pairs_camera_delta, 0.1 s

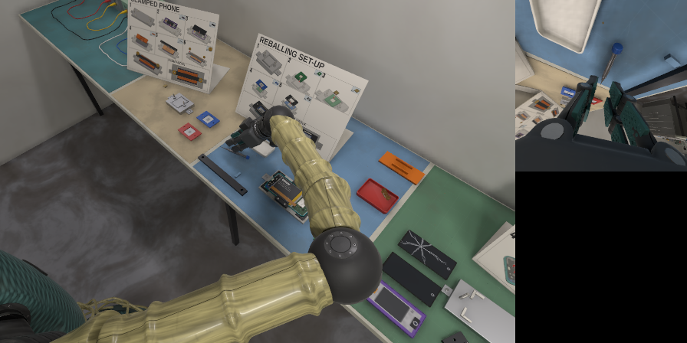R -74 -100 1048, -58 18 79, -48 71 -51, 23. Base. Camera 856, -1 -58 -81

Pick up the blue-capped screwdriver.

position x=+0 y=+0 z=-1 rotation rx=+0.0 ry=+0.1 rz=+0.2 | base forward=+0 left=+0 turn_left=+0.0
